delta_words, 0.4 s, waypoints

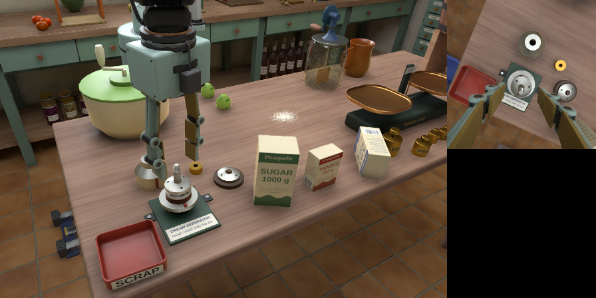R -89 410 553, -1 100 2, 69 -1 72, 74. Camera 555, 1 57 82, 100 -2 0

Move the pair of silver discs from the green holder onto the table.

R down 66 tipnear 1
